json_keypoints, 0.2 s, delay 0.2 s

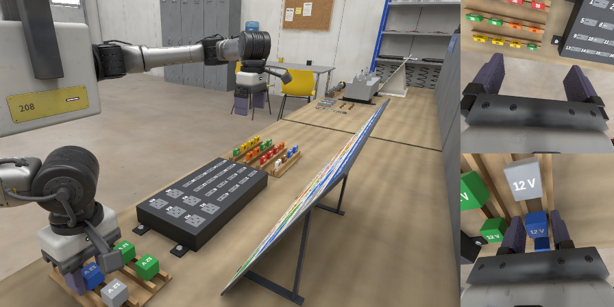R 564 -219 40, 0 0 -100, 1 -100 0, 41. L 532 342 194, 0 0 -100, 0 -100 0, 94. Base. Camera 928 -386 409, -49 77 -41, 84 55 3
{"right": {"points": [564.0, -219.6, 160.2, 563.3, -189.1, 40.3, 564.0, -249.6, 40.2]}, "left": {"points": [532.1, 342.0, 313.6, 532.1, 285.0, 193.6, 532.1, 399.0, 193.6]}, "base": [0.0, 0.0, 0.000]}

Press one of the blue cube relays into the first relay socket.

{"right": {"points": [564.0, -219.7, 160.3, 563.6, -209.2, 40.3, 563.8, -229.7, 40.3]}, "left": {"points": [532.2, 342.1, 313.3, 532.2, 285.1, 193.3, 532.2, 399.1, 193.3]}, "base": [-0.1, 0.0, 0.000]}
